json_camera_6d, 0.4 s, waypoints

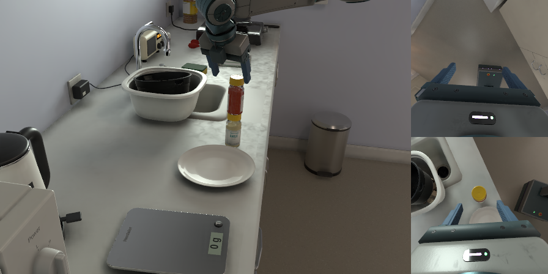R 65 -160 1013, 21 59 78, 86 27 -44, 80. L 324 391 113, -2 88 48, -56 -41 72, 110. Camera 572, 2 -88 -48
{"right": {"position": [0.065, -0.160, 1.013], "rotation": [0.471, -0.758, 0.451, 0.857, 0.273, -0.438], "gripper": 0.080}, "left": {"position": [0.324, 0.391, 0.113], "rotation": [-0.828, 0.255, -0.499, -0.560, -0.409, 0.720], "gripper": 0.110}}

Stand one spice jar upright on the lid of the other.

{"right": {"position": [0.054, -0.174, 0.984], "rotation": [0.483, -0.715, 0.506, 0.857, 0.267, -0.441], "gripper": 0.080}, "left": {"position": [0.324, 0.391, 0.113], "rotation": [-0.828, 0.254, -0.500, -0.561, -0.410, 0.720], "gripper": 0.110}}
